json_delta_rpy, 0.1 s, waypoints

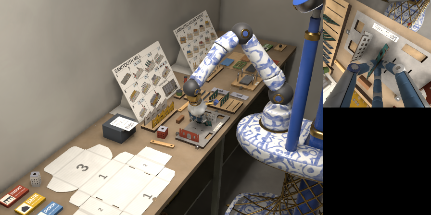R 380 163 45, 0 -44 -90, -1 90 -44, 0, tips 0 -9 146, 5 5 146, -6 5 145. Base. Camera -367 1712 1180, 45 -72 -53, -85 -53 -1

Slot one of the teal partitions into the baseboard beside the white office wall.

{"arm": {"position": {"x": -0.2, "y": -3.3, "z": -1.6}, "rotation": {"roll": 4.7, "pitch": -0.4, "yaw": 0.0}, "thumb": {"thumb_x": 0.0, "thumb_y": 13.0, "thumb_z": -7.0}, "index": {"index_x": -13.9, "index_y": -10.2, "index_z": -10.0}, "middle": {"middle_x": 13.8, "middle_y": -9.2, "middle_z": -9.2}}, "base": {"forward": 0.1, "left": 0.8, "turn_left": 0.1}}
